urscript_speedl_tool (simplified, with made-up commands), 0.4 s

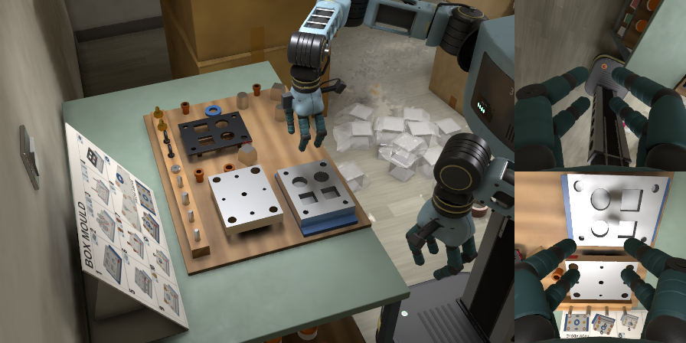R 77 840 1016, 0 100 0, 33 0 -95, 46, tips 19 -31 131, 19 31 131, -19 31 131, -19 -31 131. L 275 791 619, 1 100 0, -64 0 76, 22, tips 19 19 131, 19 -19 131, -19 -19 131, -19 18 131. Base. Camera 1037, -2 68 73, 100 4 0

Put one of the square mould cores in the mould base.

right: speedl(in_tool([0.059, -0.244, 0.066, -0.03, -0.13, -0.58]), a=5)
right: rq_move(149)
right: set_thumb([0.000, 0.000, 0.000])
right: set_index([0.000, 0.000, 0.000])
right: set_middle([0.000, 0.000, 0.000])
right: set_ring([0.000, 0.000, 0.000])
left: speedl(in_tool([-0.002, 0.003, -0.001, 0.00, 0.00, 0.00]), a=5)
left: rq_move(204)
left: set_thumb([0.000, 0.000, 0.000])
left: set_index([0.000, 0.000, 0.000])
left: set_middle([0.000, 0.000, 0.000])
left: set_ring([0.000, 0.000, 0.000])
set_base([0.000, 0.000, 0.000])
